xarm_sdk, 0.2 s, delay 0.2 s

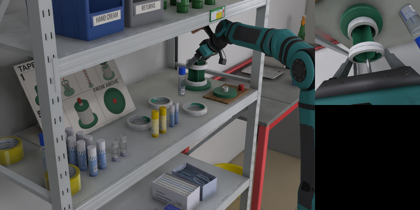R 673 -542 111, 65 -21 -73, 32 95 1, 91. Base. Camera 70 1198 715, 38 -83 -40, -91 -41 0
arm.set_servo_cartesian([673.1, -541.7, 111.0, 179.6, 43.2, 161.1])
arm.set_gripper_position(701)
base.move(0.0, 0.0, 0.0)

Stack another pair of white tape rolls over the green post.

arm.set_servo_cartesian([673.7, -541.6, 106.4, 179.7, 42.6, 161.1])
arm.set_gripper_position(638)
